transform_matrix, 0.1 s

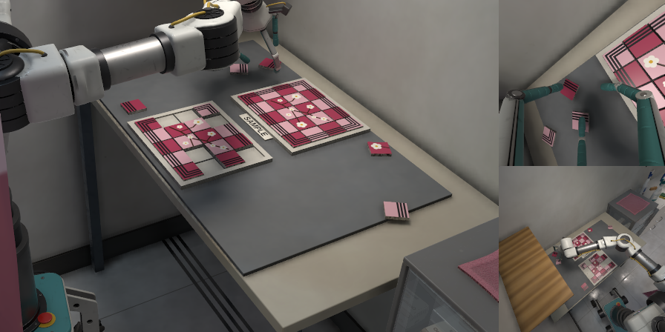R 739 281 67, 37 29 -88, -69 -55 -47, 87, tips 0 -50 199, 43 25 199, -43 25 199. Base. Camera 87 -1282 922, 30 76 -58, 94 -33 6
matrix: 0.621 -0.690 0.371 0.739 -0.783 -0.548 0.294 0.281 0.001 -0.473 -0.881 0.067; gripper: 0.087; thumb: 0.000 -0.050 0.199; index: 0.043 0.025 0.199; middle: -0.043 0.025 0.199
base: 0.000 0.000 0.000

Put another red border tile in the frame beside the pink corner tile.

matrix: 0.687 -0.597 0.413 0.772 -0.726 -0.568 0.387 0.327 0.004 -0.566 -0.824 0.059; gripper: 0.088; middle: -0.044 0.025 0.199
